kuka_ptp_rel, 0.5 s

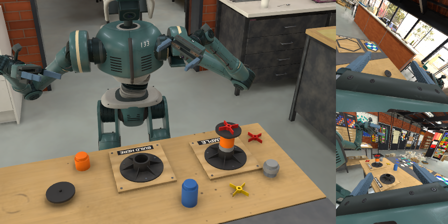R joints -18 47 59 127 -45 76 -60, 303 -313 340, 48 87 -7, 83 -43 36, 110. L joints 54 53 -14 138 -112 59 51, 422 134 441, 73 -68 -7, -61 -70 36, 110. Torso joints 417. Base. Camera 1532 -49 921, -84 12 -53, 14 99 0

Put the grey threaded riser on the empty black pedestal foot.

L: PTP_REL {A1 -15.40, A2 9.74, A3 8.29, A4 -4.37, A5 4.99, A6 1.50, A7 4.31}
L: GRIP(81.8)
SET_base({forward 0.3, left -0.2, turn_left 0.00})
